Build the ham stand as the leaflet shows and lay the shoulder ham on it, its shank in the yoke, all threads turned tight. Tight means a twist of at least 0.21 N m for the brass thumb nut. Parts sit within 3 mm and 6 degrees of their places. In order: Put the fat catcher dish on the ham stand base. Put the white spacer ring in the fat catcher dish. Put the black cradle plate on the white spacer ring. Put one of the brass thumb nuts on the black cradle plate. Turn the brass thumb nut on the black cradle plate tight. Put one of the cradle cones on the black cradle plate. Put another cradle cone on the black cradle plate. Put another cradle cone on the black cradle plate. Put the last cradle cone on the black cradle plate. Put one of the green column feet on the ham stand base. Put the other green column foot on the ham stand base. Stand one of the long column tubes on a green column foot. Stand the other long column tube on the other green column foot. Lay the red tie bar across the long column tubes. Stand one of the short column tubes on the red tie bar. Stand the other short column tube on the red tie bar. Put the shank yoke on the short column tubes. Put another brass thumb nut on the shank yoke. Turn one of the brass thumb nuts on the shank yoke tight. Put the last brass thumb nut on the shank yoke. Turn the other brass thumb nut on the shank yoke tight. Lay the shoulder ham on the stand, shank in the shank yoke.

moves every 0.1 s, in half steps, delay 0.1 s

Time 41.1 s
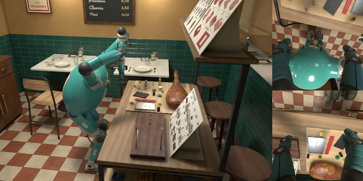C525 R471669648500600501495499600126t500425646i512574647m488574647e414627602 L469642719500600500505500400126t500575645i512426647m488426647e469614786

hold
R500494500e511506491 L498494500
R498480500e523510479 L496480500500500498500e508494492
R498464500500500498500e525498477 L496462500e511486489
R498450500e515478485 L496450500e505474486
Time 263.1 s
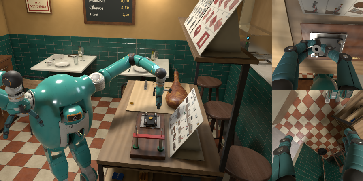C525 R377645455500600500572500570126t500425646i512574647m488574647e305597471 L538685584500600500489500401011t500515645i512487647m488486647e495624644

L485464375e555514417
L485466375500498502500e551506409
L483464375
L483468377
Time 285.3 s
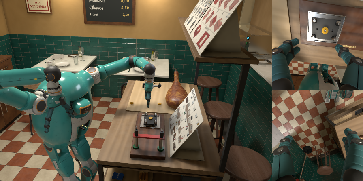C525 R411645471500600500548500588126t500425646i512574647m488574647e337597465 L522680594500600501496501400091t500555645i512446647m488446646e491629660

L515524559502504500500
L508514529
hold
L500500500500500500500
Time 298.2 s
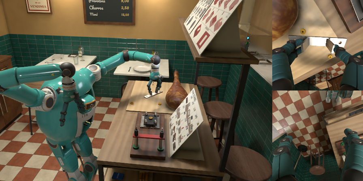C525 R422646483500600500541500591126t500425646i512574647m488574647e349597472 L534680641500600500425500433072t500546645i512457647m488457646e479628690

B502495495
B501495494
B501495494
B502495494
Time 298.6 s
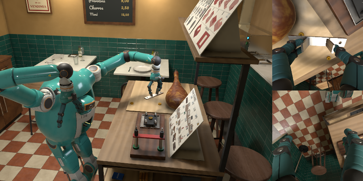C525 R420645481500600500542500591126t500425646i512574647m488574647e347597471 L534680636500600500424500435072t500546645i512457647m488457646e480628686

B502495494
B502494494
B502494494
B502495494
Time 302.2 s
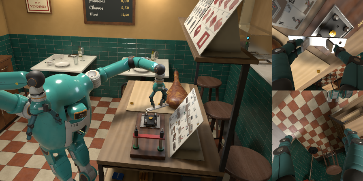C525 R399646456500600500556500583126t500425646i512574647m488574647e325597458 L537680591500600500415500448072t500546645i512457647m488457646e491628649

hold
hold
hold
hold
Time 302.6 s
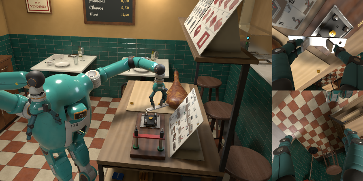C525 R399645456500600500556500583126t500425646i512574647m488574647e325597458 L537680591500600500415500448072t500546645i512457647m488457646e491628649

L493486478500506500500
L489474453500512500500
L482462423500518500500
L475458403500524500500
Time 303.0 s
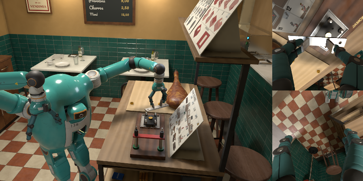C525 R399645456500600500556500583126t500425646i512574647m488574647e325597458 L535676582500600500411500455072t500546645i512457647m488457646e495628643

L472458388500528500500
L470460384500530500500
L470464384500530500500
L470468382500530500500e518486397
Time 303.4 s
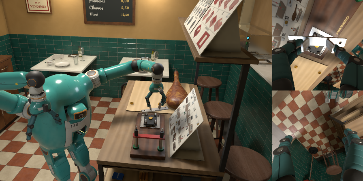C525 R399645456500600500556500583126t500425646i512574647m488574647e325596458 L529668558500600500403500475072t500546645i512457647m488457646e501628623

L471474380500530500500e510486392
L469478380500530500500e502490390
L470482384500528500500e492482393
L474488394500526498500e483476401
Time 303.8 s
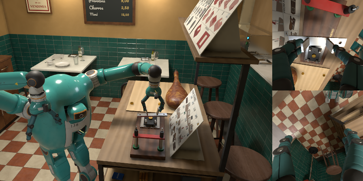C525 R399645456500600500556500583126t500425646i512574647m488574647e325597458 L524663532499600501400499497072t500546645i512457647m488457646e502625599

L479494417500522498500e482484423
L485496443498514500500
L493500474498506500500
L498498492
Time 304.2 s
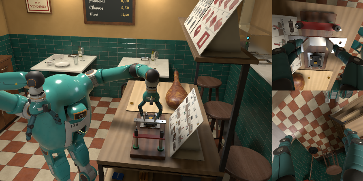C525 R399646456500600500556500583126t500425646i512574647m488574647e325597458 L520663518500600501400500508072t500546645i512457647m488457646e499623587

hold
hold
hold
hold
L499500484
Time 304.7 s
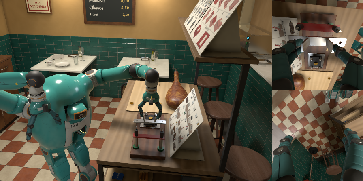C525 R399645456500600500556500583126t500425646i512574647m488574647e325597458 L520663518500600500400500508072t500546645i512457647m488457646e500623587

L496502468
L494504462502502502500
L496504468
L499506482500500500500
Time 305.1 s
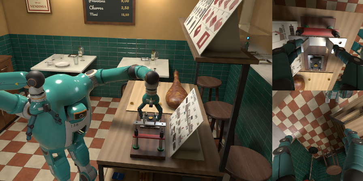C525 R399646456500600500556500583126t500425646i512574647m488574647e325597458 L520664512499600501400499509072t500546645i512457647m488457646e497623579

L500506494
L500508500
L498512500
L500520500
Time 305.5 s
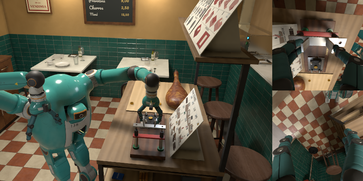C525 R399645456500600500556500583126t500425646i512574647m488574647e325597458 L520666510499600501400499509072t500546645i512457647m488457646e497625578

L500524502
L500520502
L500516500
hold
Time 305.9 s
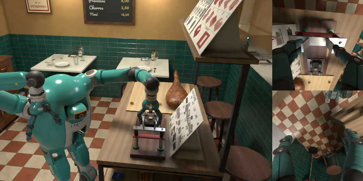C525 R399645456500600500556500583126t500425646i512574647m488574647e325597458 L520671511499600501400499509072t500546645i512457647m488457646e498627579

hold
hold
hold
L498500500t500493500i500506500m500506500
Lt500501500i500500501m500500501
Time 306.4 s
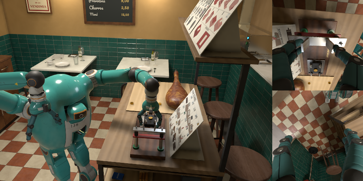C525 R399645456500600500556500583126t500425646i512574647m488574647e325597458 L520672510499600501400499509072t500546645i512457647m488457646e498627579

Lt500501500i500498500m500499500
Lt500503500i500498500m500498500
Lt500503500i500497500m500497500
Lt500508500i500492500m500492500
Lt500506500
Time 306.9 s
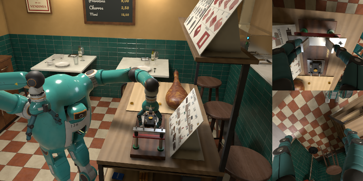C525 R399646456500600500556500583126t500425646i512574647m488574647e325597458 L520672510499600501400499509082t500551646i512452647m488452647e498627579

hold
hold
hold
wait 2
L500490500
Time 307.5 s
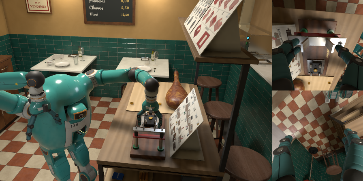C525 R399646456500600500556500583126t500425646i512574647m488574647e325597458 L520672510499600501400499509091t500555646i512447647m488447647e498627579

L502472500
L500460500
L500462502
L500472500
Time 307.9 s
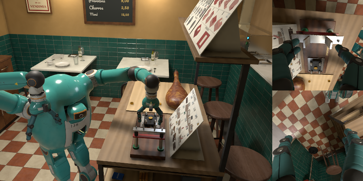C525 R399645456500600500556500583126t500425646i512574647m488574647e325597458 L520665510499600501400499509091t500555646i512447647m488447647e497624578

hold
L500498500
hold
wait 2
L497490522500496500500t500494500i500503500m500504500
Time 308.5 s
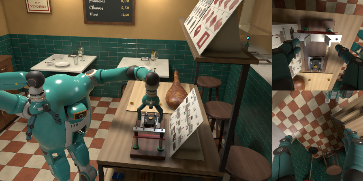C525 R399645456500600500556500583126t500425646i512574647m488574647e325597458 L520664511499600501400499509091t500555646i512447647m488447647e497623578

L491484548500490500500t500487500i500511500m500512500
L486488577500484500500
L480502601500480500500t500492500i500511500m500512500
L480518613500478502500t500496500i500511500m500512500
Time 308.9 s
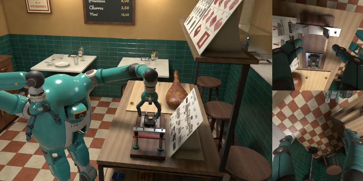C525 R399645456500600500556500583126t500425646i512574647m488574647e325597458 L517662523500600501400500500070t500543646i512456647m488457647e501622595

L480528615500476502500t500497500i500512500m500512500
L478532615500476502500t500495500i500512500m500512500e497506622
L478534615502476500500t500489500i500506500m500505500e485502621
L478536617502476502500t500488500i500506500m500505500e475502619
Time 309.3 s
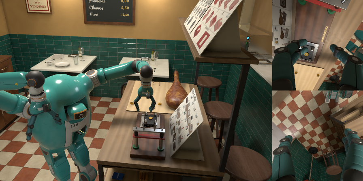C525 R399646456500600501556500583126t500425646i512574647m488574647e325597458 L512668547500600500402500483052t500539646i512469647m488471647e501624622

L478534615500476502500t500498499i500503499m500503499
L478534615500476502500t500496499i500508499m500507499
L478532615500478500500i500502500m500501500
L478534615500478500500t500492499i500504499m500503499
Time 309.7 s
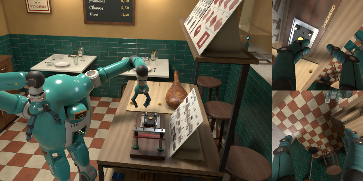C525 R399645456500600500556500583126t500425646i512574647m488574647e325597457 L507675572500600500406500465038t500531645i512475646m488476646e491624647

L478534617502476500500t500498500i500498500m500498500
L480534615502476502500t500499501
L480536615500476502500m500498501
L478536615500476500500
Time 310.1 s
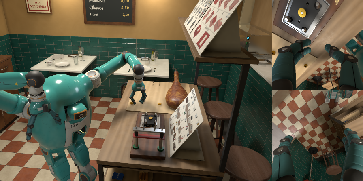C525 R399645456500600500556500583126t500425646i512574647m488574647e325597457 L502683597500600500414500450035t500527645i512474646m488475646e471621668

L478536615500478500500
L478538615500478500500e393484548
L480540613502476500500e400486537
L480542615502476500500e402486527
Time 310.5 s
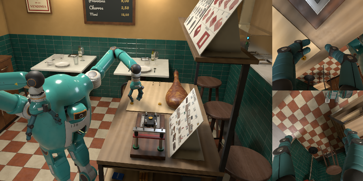C525 R399645456500600500556500583126t500425646i512574647m488574647e325596458 L497691622500600500424500435036t500527646i512474646m488474647e448617678

L478544613502478500500e411488515
L480540607500478500500e423490510
L481538599500480500500e440492505
L486532577500484498500
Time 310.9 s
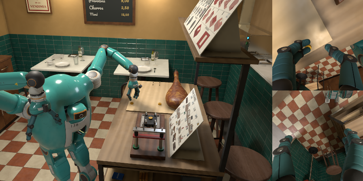C525 R399646456500600500556500583126t500425646i512574647m488574647e325597458 L492700645499600500436499423036t500527646i512474646m488474647e431615681

L491524552502490498500e480484495
L497512526502494500500e496484494
L500504508
hold
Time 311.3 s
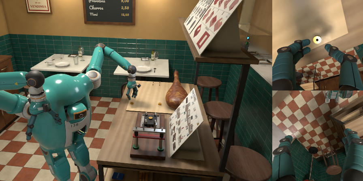C525 R399645456500600500556500583126t500425646i512574647m488574647e325597458 L490704655500600500441500419036t500527646i512474646m488474647e429613680

hold
L500518498
L500536496
L500544496
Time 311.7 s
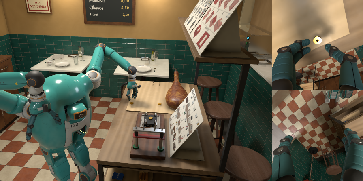C525 R399645456500600500556500583126t500425646i512574647m488574647e325597458 L490708655500600500441500419036t500527646i512474646m488474647e431613680

L500544498
L498536500
L498524500
L500512500
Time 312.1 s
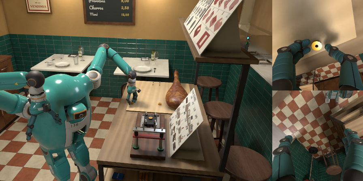C525 R399645456500600500556500583126t500425646i512574647m488574647e325597458 L490716654500600500441500419036t500527646i512474646m488474647e436614680

hold
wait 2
Lt500495500i500505500m500505500
hold
Lt500495500m500505500
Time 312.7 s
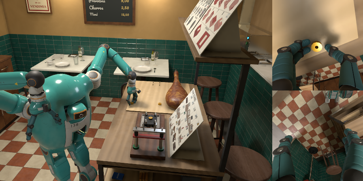C525 R399645456500600500556500583126t500425646i512574647m488574647e325597458 L490716654500600500441500419032t500525646i512476646m488476647e436614680

Lt500495500i500505500m500505500
Lt500495500i500505500m500505500
Lt500495500m500505500
Lt500499500i500499500m500502500
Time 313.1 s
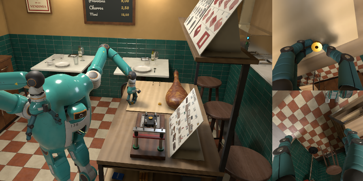C525 R399645456500600500556500583126t500425646i512574647m488574647e325597458 L490716654500600500441500419022t500520646i512481647m488481647e436614680

Lt500495498i500503499m500503499
Lt500491497i500506498m500506498
Lt500490496i500508497m500507497
L500490500t500493497i500506498m500506498
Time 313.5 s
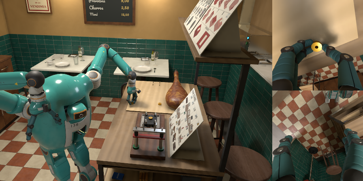C525 R399645456500600500556500583126t500425646i512574647m488574647e325597458 L490716654500600500441500419020t500518646i512481647m488482647e436614680

L500472500t500493497i500507498m500507498
L505456486500498500500e480500503
L514444465500494500500m500506498
L526440435500488500500
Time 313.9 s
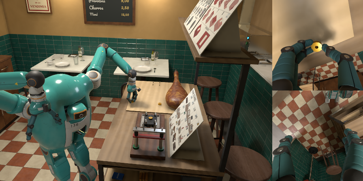C525 R399645456500600500556500583126t500425646i512574647m488574647e325597458 L491709652500600500442500419019t500518645i512481646m488483647e433613680

L535442412500484502500
L542448396500482502500
L544452390500480500500
L544456388498480500500t500491497i500507498m500507498
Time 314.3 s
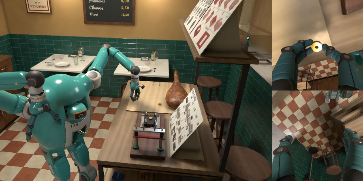C525 R399645456500600500556500583126t500425646i512574647m488574647e325597458 L499697633500600501452501412019t500518645i512481646m488483647e448615677

L544460388498480500500
L544466390500480500500
L542472394500480500500
L535482410500482500500
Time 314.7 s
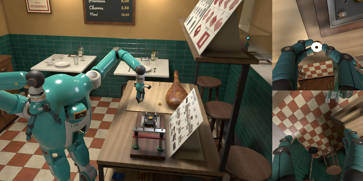C525 R399645456500600500556500583126t500425646i512574647m488574647e325597458 L508689610500600501466501406019t500518645i512481646m488483647e470621668

L526490431500486500500
L516494459498492500500
L507498484
hold
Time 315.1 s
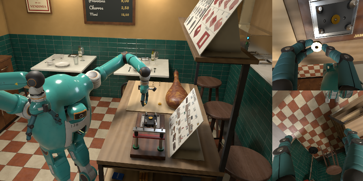C525 R399645456500600500556500583126t500425646i512574647m488574647e325597458 L514687597500600500474500403019t500518645i512481646m488483647e479624662

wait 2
L500500500
hold
L500500502
hold
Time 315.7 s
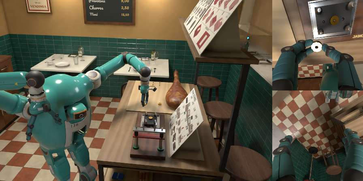C525 R399645456500600500556500583126t500425646i512574647m488574647e325597458 L514687597500600500474500403019t500518645i512481646m488483647e479624662

hold
hold
B500500495
B500500481
B500500463
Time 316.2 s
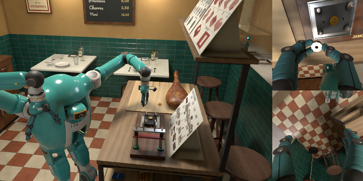C525 R397645455500600500558500581126t500425646i512574647m488574647e323597459 L514687594500600500472500404019t500518645i512481646m488483647e481624660

B500501449
B500501445
B500500451
B500500467
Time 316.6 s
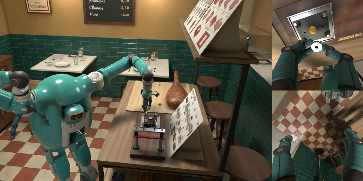C525 R380645455500600500570500571126t500425646i512574647m488574647e307597469 L518687574500600500458500409019t500518645i512481646m488483647e495624644

hold
L500500500
hold
hold
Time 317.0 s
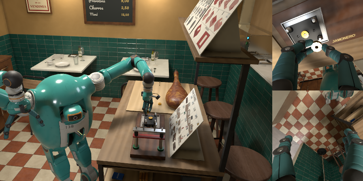C525 R378645455500600500571500570126t500425646i512574647m488574647e305597471 L518687571500600500456500410019t500518645i512481646m488483647e496624642

hold
L500498496
L503486476500496500500
L509470452500492500500
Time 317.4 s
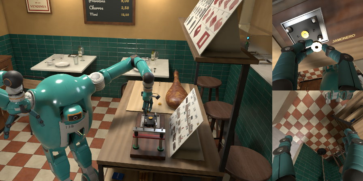C525 R378645455500600500571500570126t500425646i512574647m488574647e305597471 L518686569500600500457500410019t500518645i512481646m488483647e498625640

L514456423500488500500
L518448399500482500500
L520442385500480500500
L520442383502480500500
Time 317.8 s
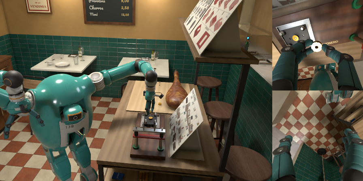C525 R378645455500600500572500570126t500425646i512574647m488574647e305597471 L522675550500600500468499405019t500518645i512481646m488483647e508629621

L521442381502480498500
L519448381500480498500t500490497i500509498m500508497e509486370
L521464381500480498500m500509497e497484374
L520482389500480498500i500509497
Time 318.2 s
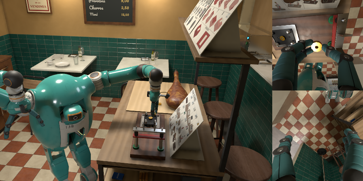C525 R378645455500600500571500570126t500425646i512574647m488574647e305596471 L527664524500600500483500402019t500518645i512482647m488483647e511627592

L517504411500484498500t500489496
L511508439498490498500
L506510470
hold
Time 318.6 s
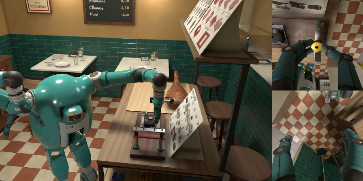C525 R378645455500600500571500570126t500425646i512574647m488574647e305597471 L530666510500600501491501400018t500518646i512482646m488483647e508627577

L502500500
hold
L504502500
L516502499
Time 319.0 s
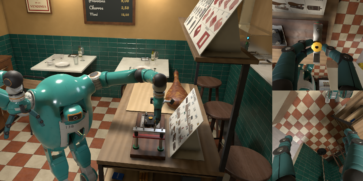C525 R378645455500600500571500570126t500425646i512574647m488574647e305597471 L530666509500600500491500400018t500518646i512482646m488483647e508627577

L528504496
L534514494500500498500
L532524494
L520528497
